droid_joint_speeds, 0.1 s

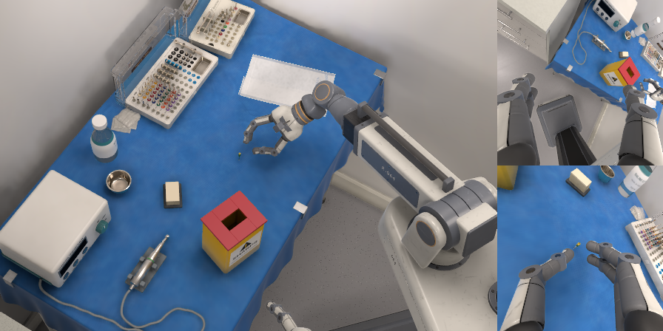R joints 74 74 35 50 -67 -34, 348 -596 71, 74 -1 -67, 36 -84 41, 18, tips 0 -18 145, 12 17 146, -12 18 147. L joints -10 116 14 22 -91 91, 510 -10 350, 32 -44 -84, -32 -88 35, 126, tips 0 75 145, 12 -74 147, -12 -74 147. Torso joints 701. Camera 734 295 1682, -19 -45 -87, -96 28 7

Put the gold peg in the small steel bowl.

[-0.17, -0.12, 0.034, 0.05, 0.20, 0.01, 0.86, 0.000, 0.000, 0.000, 0.000, 0.000, 0.000, 0.000, 0.000, 0.000, 0.00, 0.00, -0.001, 0.00, 0.00, 0.00, 0.00, 0.000, 0.000, 0.000, 0.000, 0.000, 0.000, 0.000, 0.000, 0.000, 0.000]
